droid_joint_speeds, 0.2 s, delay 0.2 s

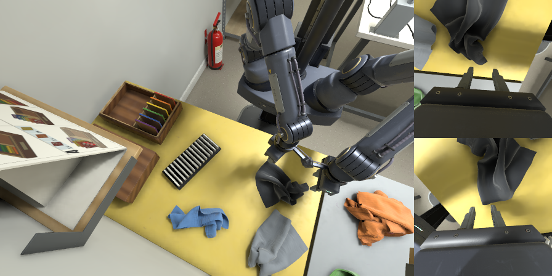R joints -35 46 -2 98 -19 48 -18, 419 31 85, 1 2 -100, 91 -40 0, 36. L joints -6 31 -2 105 -26 48 -64, 451 192 87, 0 0 -100, -100 -4 0, 44. Torso joints 470. Base. Camera 740 -70 801, -36 -21 -91, -43 90 -4

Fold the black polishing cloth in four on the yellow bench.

[-0.02, 0.02, -0.01, -0.03, 0.00, 0.05, 0.01, 0.65, 0.00, 0.00, 0.00, 0.00, 0.00, 0.00, 0.00, 0.60, 0.000, 0.000, 0.000, 0.00]
